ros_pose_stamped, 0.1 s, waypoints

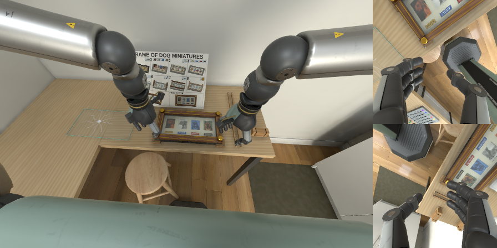R 411 -146 195, 2 3 -100, 83 55 3, 50, tips 0 -35 145, 23 33 147, 0 33 147, -23 32 147. L 411 168 196, 2 3 -100, -63 -77 -3, 50, tips 0 34 145, 23 -33 146, 0 -33 146, -23 -33 147. Base. Head 4 54. Camera 127 5 647, 58 4 -82, 7 -100 0
right_pose: {position: {x: 0.4111, y: -0.1462, z: 0.1953}, orientation: {x: 0.472, y: 0.881, z: 0.017, w: 0.000}}
right_gripper: {position: 0.0499}
right_thumb: {thumb_x: 0.0000, thumb_y: -0.0347, thumb_z: 0.1446}
right_index: {index_x: 0.0230, index_y: 0.0325, index_z: 0.1466}
right_middle: {middle_x: 0.0000, middle_y: 0.0329, middle_z: 0.1467}
right_ring: {ring_x: -0.0230, ring_y: 0.0323, ring_z: 0.1466}
left_pose: {position: {x: 0.4106, y: 0.1682, z: 0.1960}, orientation: {x: -0.942, y: 0.335, z: -0.005, w: 0.016}}
left_gripper: {position: 0.0496}
left_thumb: {thumb_x: 0.0000, thumb_y: 0.0341, thumb_z: 0.1446}
left_index: {index_x: 0.0230, index_y: -0.0328, index_z: 0.1465}
left_middle: {middle_x: 0.0000, middle_y: -0.0332, middle_z: 0.1464}
left_ring: {ring_x: -0.0230, ring_y: -0.0326, ring_z: 0.1466}
base: {forward: 0.0000, left: 0.0000, turn_left: 0.000}
head: {pan: 0.070, tilt: 0.951}

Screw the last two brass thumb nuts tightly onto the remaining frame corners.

finished: true
